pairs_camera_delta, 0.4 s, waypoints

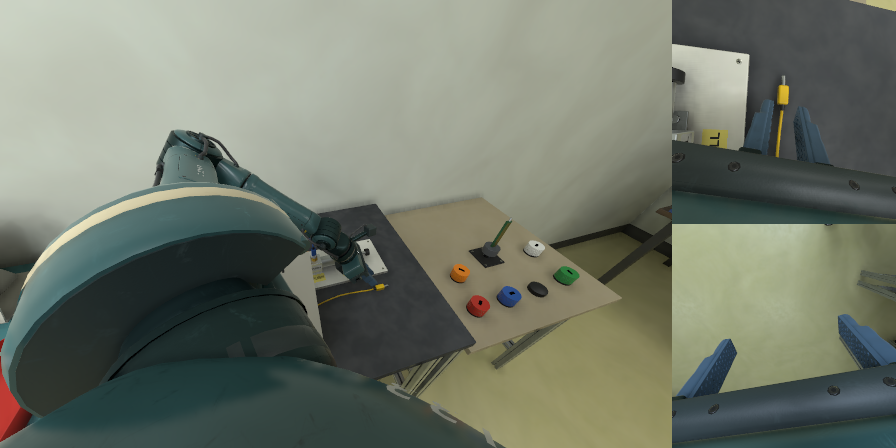R 494 409 -127, 0 76 65, -57 -53 62, 110. L 98 150 634, 58 61 54, 13 58 -80, 24. Base. Head 55 41. Camera 586, 0 -76 -65

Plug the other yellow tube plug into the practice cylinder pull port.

R: position x=+1 y=+0 z=+0 | L: position x=+28 y=+34 z=+29 rotation rx=-1.0 ry=-3.1 rz=+4.2 | head pan=-0.1 tilt=+0.0
